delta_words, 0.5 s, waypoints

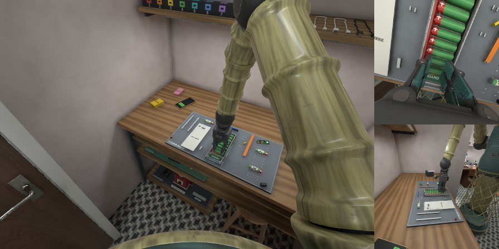R 175 734 597, 3 100 5, 86 0 -51, 31. Base. Camera 797, 0 69 72, 100 0 0

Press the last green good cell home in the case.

R down 18 tipaway 0 B500500500
